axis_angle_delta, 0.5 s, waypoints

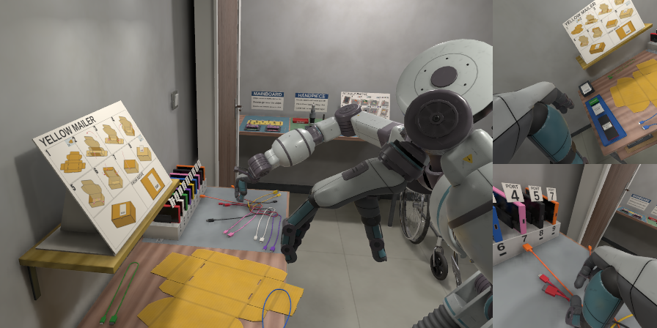R 724 -652 29, 23 8 -97, 26 -96 -2, 6, tips 24 39 133, 27 77 135, 8 54 93. L 458 449 479, 0 0 -100, -100 0 0, 119, tips 21 14 152, 30 -130 154, 6 -130 154. Base. Camera 566 998 825, 7 -94 -35, -100 -8 2

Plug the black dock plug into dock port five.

right position: 2.0 0.6 -0.5; rotation: 0.01 -0.02 -1.00 2.8; gripper: 0.9; thumb: 0.0 -0.1 0.0; index: 0.0 0.2 0.0; middle: 0.0 0.0 0.0
left position: 0.0 0.0 0.0
